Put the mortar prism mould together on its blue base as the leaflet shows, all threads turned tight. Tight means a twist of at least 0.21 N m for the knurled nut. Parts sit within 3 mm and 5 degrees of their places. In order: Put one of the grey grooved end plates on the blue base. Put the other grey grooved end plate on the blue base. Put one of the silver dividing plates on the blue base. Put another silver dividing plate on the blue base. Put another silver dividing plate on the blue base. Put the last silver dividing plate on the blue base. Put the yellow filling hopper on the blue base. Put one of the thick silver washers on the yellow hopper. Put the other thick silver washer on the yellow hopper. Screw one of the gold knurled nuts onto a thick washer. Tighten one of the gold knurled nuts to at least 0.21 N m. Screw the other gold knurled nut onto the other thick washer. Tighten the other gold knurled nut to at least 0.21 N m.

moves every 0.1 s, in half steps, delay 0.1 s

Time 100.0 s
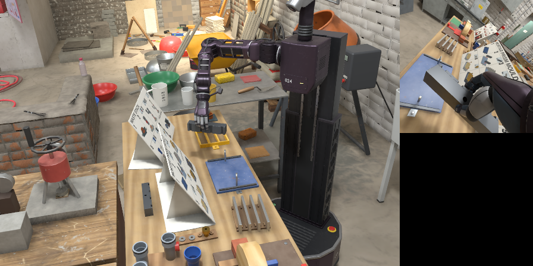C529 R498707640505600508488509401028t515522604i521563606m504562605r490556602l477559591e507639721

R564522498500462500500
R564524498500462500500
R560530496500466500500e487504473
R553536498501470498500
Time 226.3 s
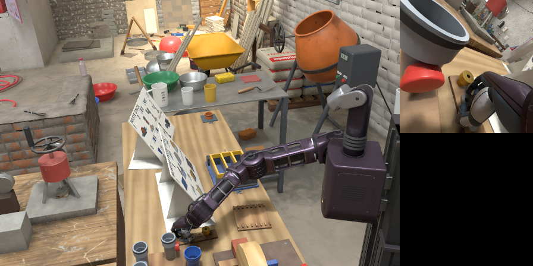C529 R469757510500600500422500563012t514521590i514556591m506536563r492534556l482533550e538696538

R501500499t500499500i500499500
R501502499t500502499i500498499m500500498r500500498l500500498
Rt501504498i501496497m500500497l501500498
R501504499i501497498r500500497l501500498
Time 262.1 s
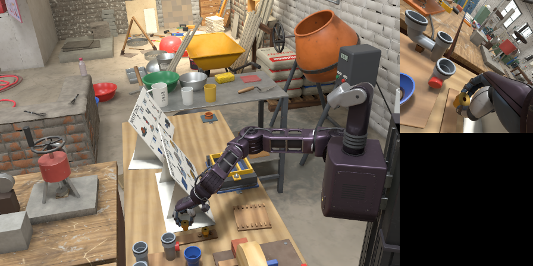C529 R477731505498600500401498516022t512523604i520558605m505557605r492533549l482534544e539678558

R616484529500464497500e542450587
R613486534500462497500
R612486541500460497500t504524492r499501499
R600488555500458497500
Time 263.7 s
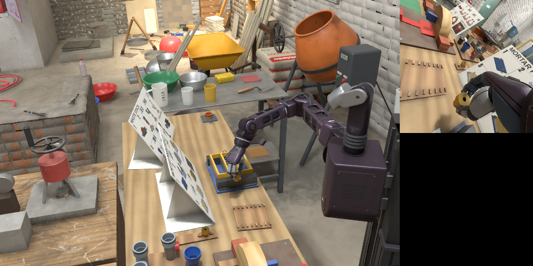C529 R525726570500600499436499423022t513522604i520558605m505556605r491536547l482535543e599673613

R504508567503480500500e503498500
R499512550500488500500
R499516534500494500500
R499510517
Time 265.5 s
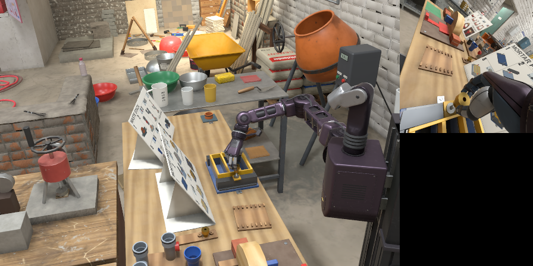C529 R526729588500600500449500414022t513522604i520558605m505556605r491536547l482535543e600675613

R503508503
R503508500
R501506499
R502504496
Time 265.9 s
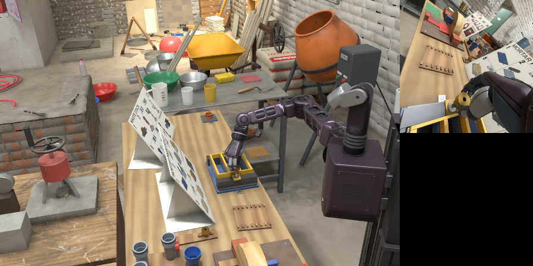C529 R526731589500600498449498414022t513522604i520558605m505556605r491536547l482535543e600676613

R500504497
R501504499
R500506500
R499506499
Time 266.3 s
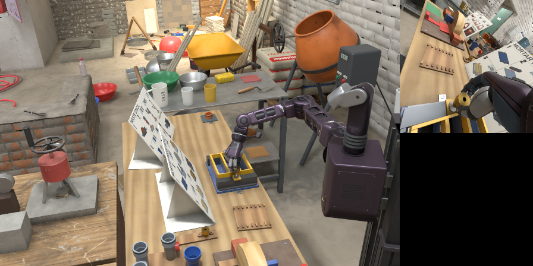C529 R526732589500600498449499414022t512522604i520557605m505556605r491536547l482535543e600676613

R500506497
R500504497
R500504497
R500504497
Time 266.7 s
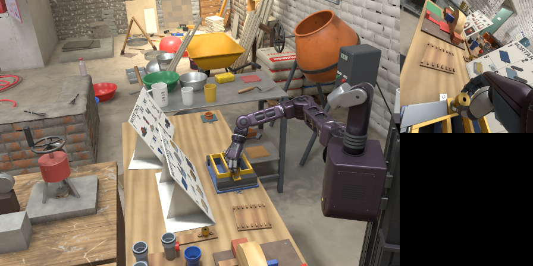C529 R526734589500600498449499414022t512522604i520557605m505556605r491536547l482535543e600677613

hold
R500498497
hold
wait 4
R500500497500506500500
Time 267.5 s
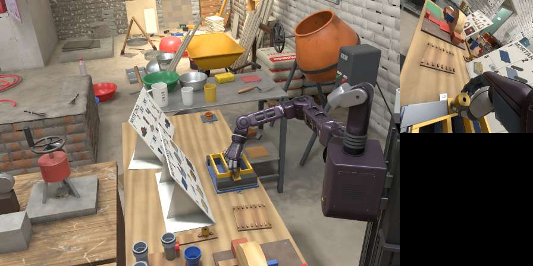C529 R526734589500600498449499414022t512522604i520557605m505556605r491536547l482535543e600677613

R500500497501540499500
R500500497504578499500
R500500497503598500500t504524492
R500500497501596501500
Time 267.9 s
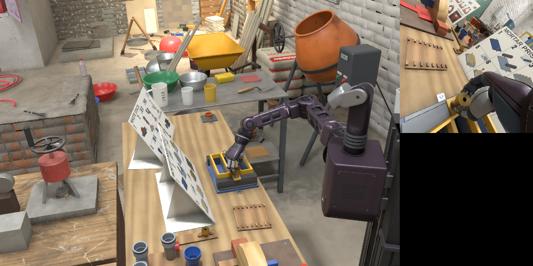C529 R526734589500600500418500443022t512522604i520557605m505556605r491536547l482535543e607676614

R500500497500592500500
R500500497499592499500
R501500499500594500500
R501500499501600499500
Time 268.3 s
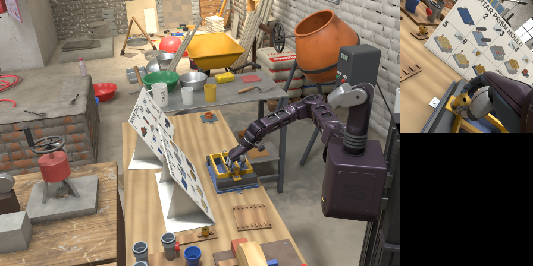C529 R526734589500600499400500495022t512522605i520557605m505556605r491536547l482535543e610676614

R501500499501610499500
R500500500501610499500e424492489
R500500497501598499500e418474485
R499502496501584499500e408436474
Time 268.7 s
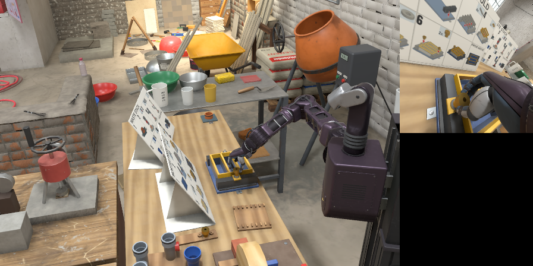C529 R526734589500600499422500562022t512522605i520557605m505556605r491536547l482535543e601676613

R500502497500580497500e400402456
R503500500500596497500t506524491i498486495e387378430
R503500500503602497500e390400419
R503498500503572497500e429442441
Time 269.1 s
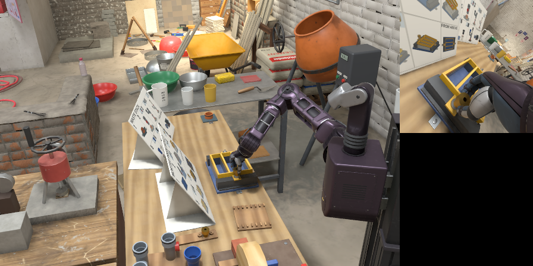C529 R526734588499600498471501596022t512522604i520557605m505556605r491536547l482535543e582659605

hold
hold
R501498501501502499500
hold
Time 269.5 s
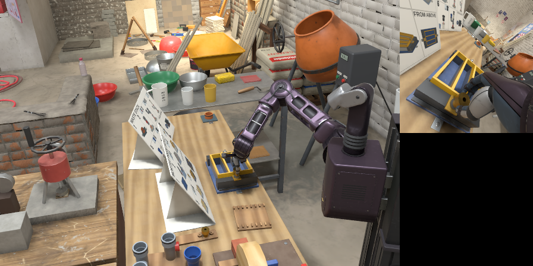C529 R526734589500600499492501600022t514521604i520557605m505555605r491536547l482535543e573652598

Rt503524492i498487496m500492497
R497500511500494500500t501512498i499494499m500496499
R489502526500488500500t500499500i500501500m500501500
R482502533500482500500t500499499i500503500m500503500
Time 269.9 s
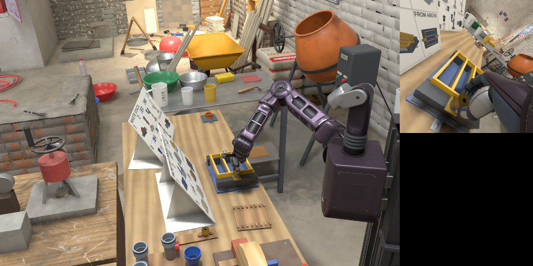C529 R526734589500600499490501599024t513518605i519555605m505554604r491536547l482535543e574652598

R475502529501480499500t501501499i501507500m500506500
R474502522501480499500t502500499i500513500m500512500r500499502l500500501
R479502522503480500500t501503500m500513501r500499503l501498503
R489502524501480501500t499505500i500508501r500499506l500498504
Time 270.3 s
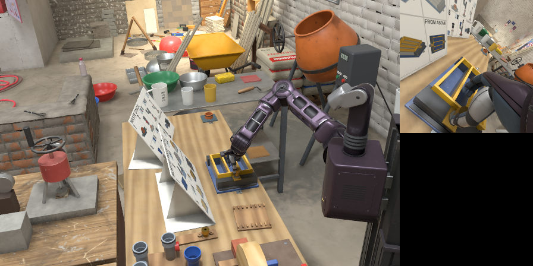C529 R521734594501600499477501597048t515503604i520565605m505564604r491535548l482535544e575653600

R498500524500478500500t497507500r500500504l500499502e529518522
R509500522500478500500t495509500i500501500r500500502l500500501e541526530
R519500518500478500500t492509500r500500502l501500501e545534532
R527502508501478499500t489507500e548524529
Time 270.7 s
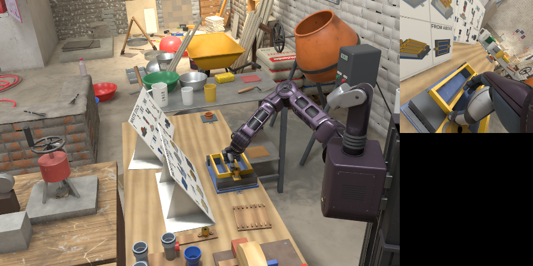C529 R520734598500600499463501593049t522508604i520570605m505570605r491535552l482533547e580656603

R528502495501478499500t487502499l500500501e539522521
R522502482500478500500t489496499r500500502l500500501e533524518
R515500475500478500500t493492500l500500501e526520514
R507500472500478500500t498491500l500500501
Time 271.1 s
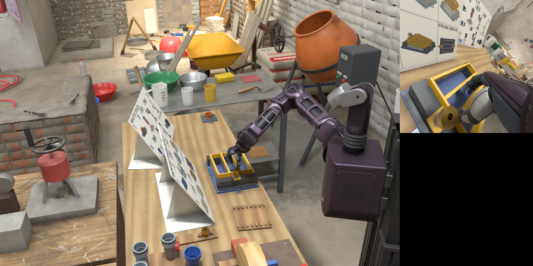C529 R524735598500600499451501587042t507515603i520570605m505570605r492534555l482533548e588660608

R495500472501478501500t501493500r500499501l500500501
R487498474501480501500t503495500l501500501
R481500477500480500500t505496501l501500501e496512501
R478498482500480500500t508499501e496518501
